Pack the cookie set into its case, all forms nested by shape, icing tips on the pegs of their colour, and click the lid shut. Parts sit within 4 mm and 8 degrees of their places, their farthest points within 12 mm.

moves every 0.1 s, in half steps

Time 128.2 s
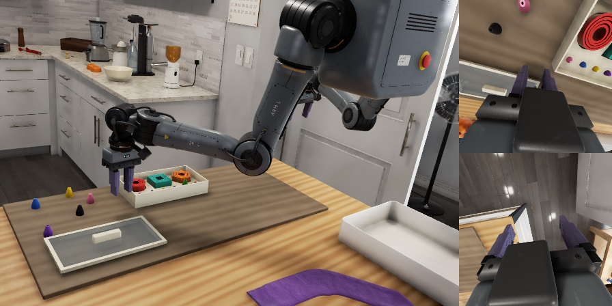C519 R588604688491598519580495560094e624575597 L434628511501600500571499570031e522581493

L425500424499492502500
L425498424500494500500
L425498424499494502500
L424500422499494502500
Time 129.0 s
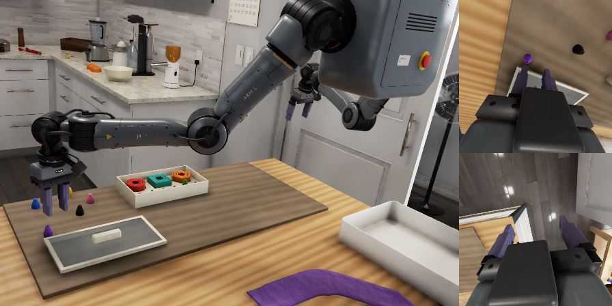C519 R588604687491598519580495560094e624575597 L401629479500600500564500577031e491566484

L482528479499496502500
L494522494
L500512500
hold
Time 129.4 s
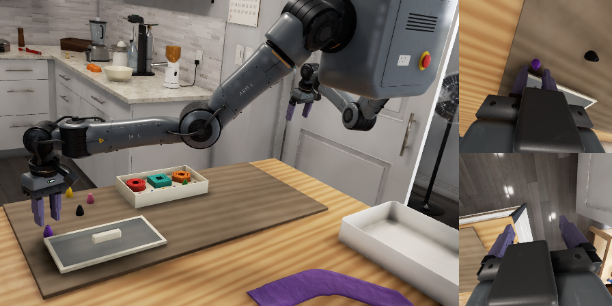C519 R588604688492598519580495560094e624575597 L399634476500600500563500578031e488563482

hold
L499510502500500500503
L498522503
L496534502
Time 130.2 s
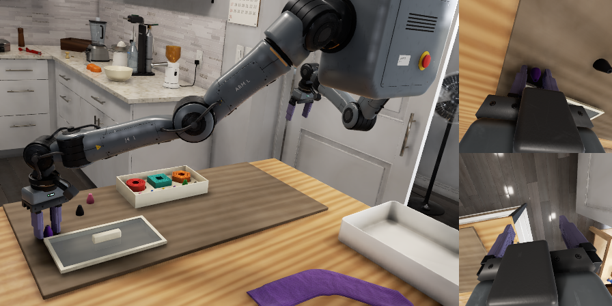C519 R588604688492598519580495560094e624575597 L398644476500600500563500578034e484560482

hold
hold
L500500500500500500482
hold
hold
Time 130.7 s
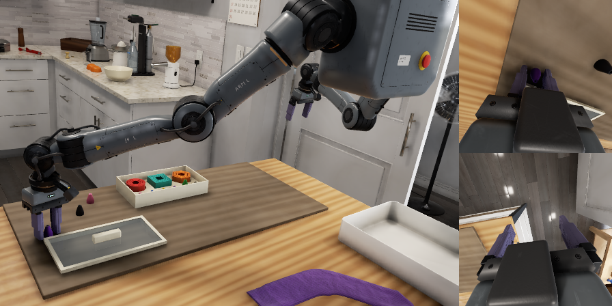C519 R588604688492598519580495560094e624575597 L398644476500600500563500578028e484560482

hold
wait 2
L502500501500500500494
L500498500
L500494500
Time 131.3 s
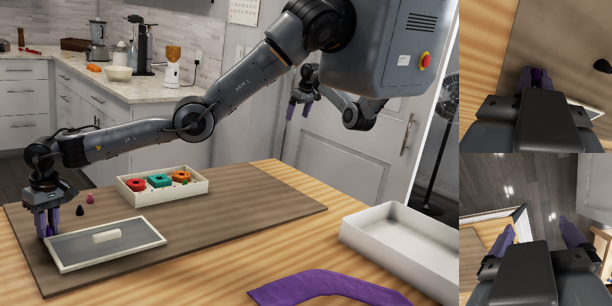C519 R588604688492598519580495560094e624575597 L399644476500600500563500578021e484560482

L500482500
L502474501
L500464500
L503452502
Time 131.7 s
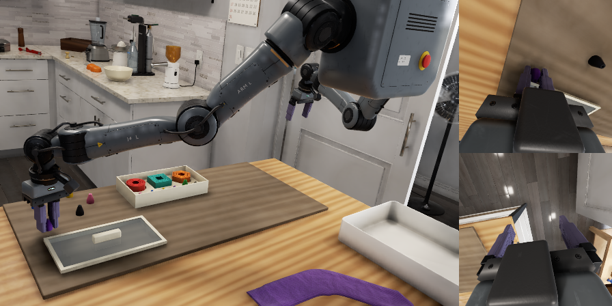C519 R588604688492598519580495560094e624575597 L399638477500600500563500578021e487562482

L521442523500504500500
L546442548501508498500
L566464567501508498500
L577488577500508500500
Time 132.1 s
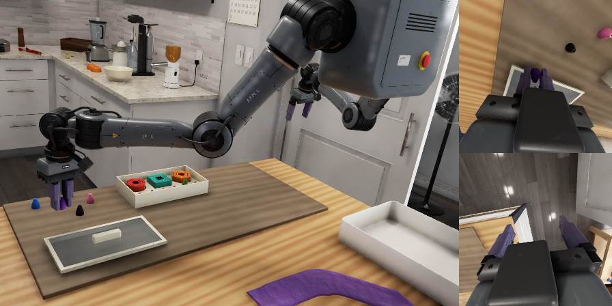C519 R588604688492598519580495560094e624575597 L407627486499600500566500575021e498571487

L579500580500508500500
L580502583501508498500
L578502582501508498500
L578502579499508497500
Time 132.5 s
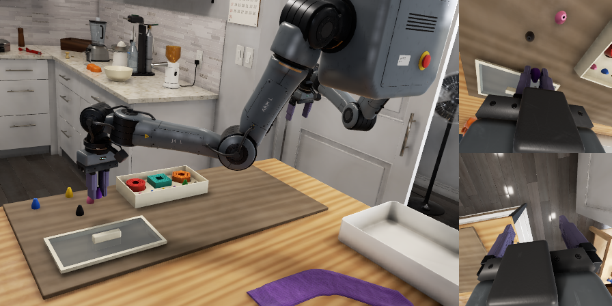C519 R588604688492598519580495560094e624575597 L425626503499600500570500571021e515579492

L578502579499508497500
L577500581500508500500
L577500581502508501500
L579502580501506498500
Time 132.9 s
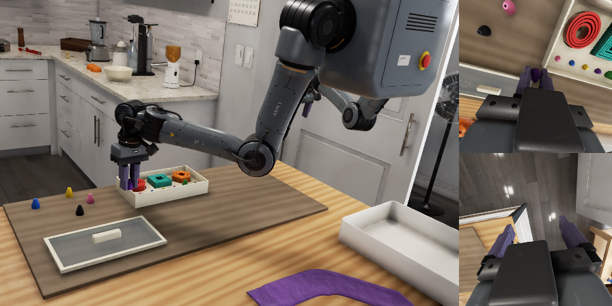C519 R588604688492598519580495560094e624575597 L442626521499600500574501567021e528583494

L578502579501506498500
L576500578500508500500
L576502578500508500500
L574506577501506498500
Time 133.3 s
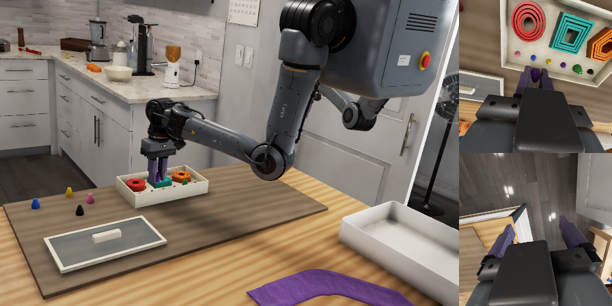C519 R588604688492598519580495560094e624575597 L460627539499600499578501563021e537584492

L561514564501506498500
L544522546500506500500
L523524524500504500500
L506520506
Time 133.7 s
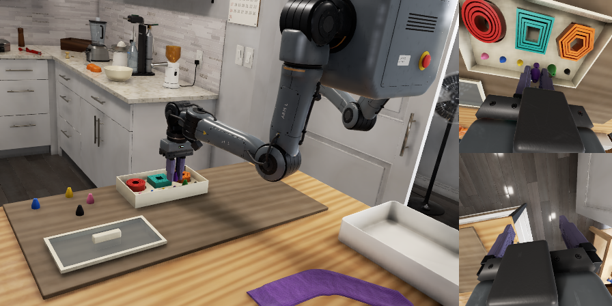C519 R588604688492598519580495560094e624575597 L470631549500600499580501560021e539584492

L500514500
L500510500
hold
hold
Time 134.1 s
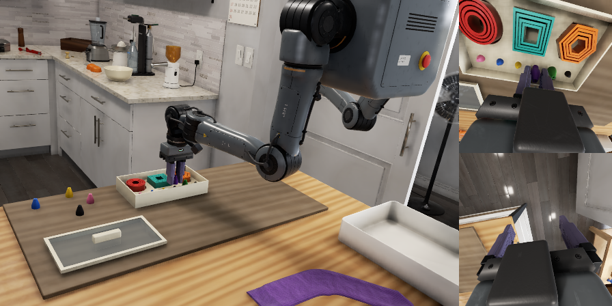C519 R588604688492598519580495560094e624575597 L470633549500600500580500560021e540584492

hold
L501506498
L503512499
L503518499
L501522498
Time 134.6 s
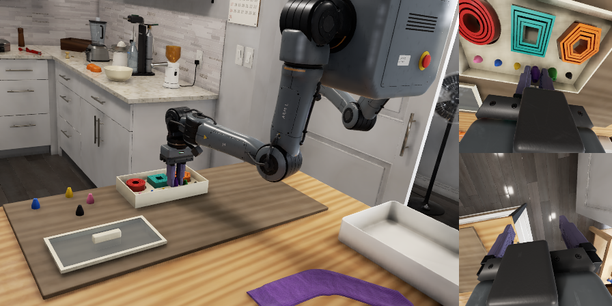C519 R588604688492598519580495560094e624575597 L470636549500600499580500560021e540584491

L500520500
L500516500
hold
hold
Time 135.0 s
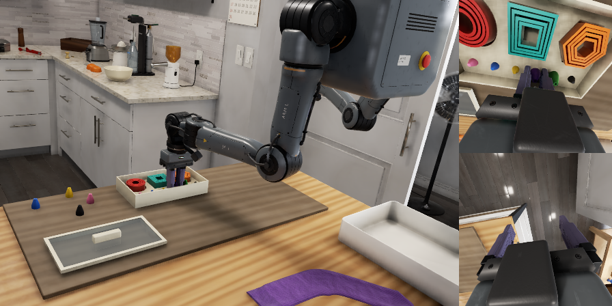C519 R588604688492598519580495560094e624575597 L470639549500600500580500560021e540584491

hold
L500502500500500500510
hold
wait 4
L500498500
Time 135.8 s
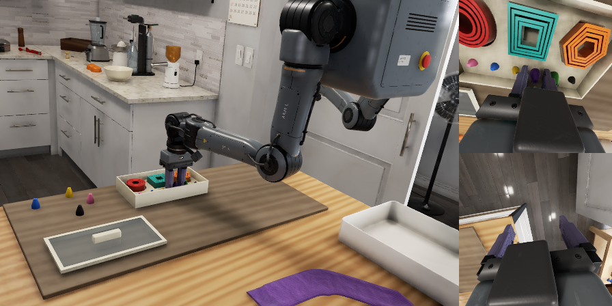C519 R588604688492598519580495560094e624575597 L470639549500600500580500560031e540584491

L500494500
L500480500
L500458500
L479450492
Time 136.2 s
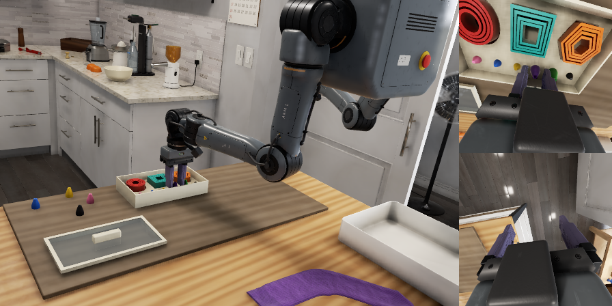C519 R588604688492598519580495560094e624575597 L471634549500600500580500560031e540584491

L441458477
L414472465
L402488460
L402498460
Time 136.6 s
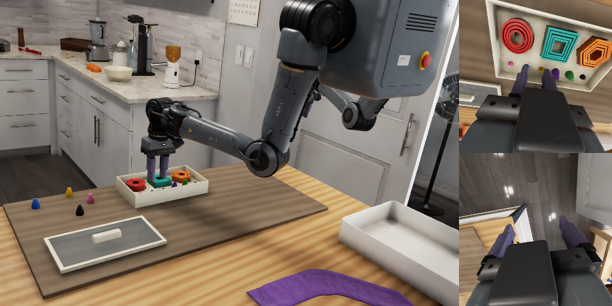C519 R588604688491598519580495560094e624575597 L454628542500600500580500560031e531583496

L401500459
L399498458
L400498456
L402500457
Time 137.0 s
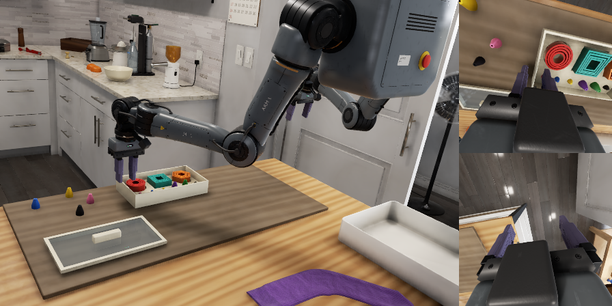C519 R588604688492598519580495560094e624575597 L432628533500600500580500559031e515579500

L401502459
L412510464
L433522472
L461528483
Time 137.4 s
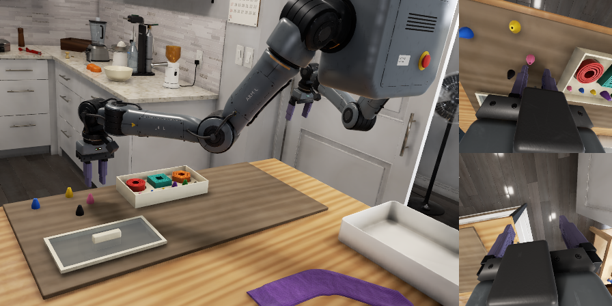C519 R588604688491598519580495560094e624575597 L413630525500600500580500560031e499571500

L485526493
L498518499
hold
hold
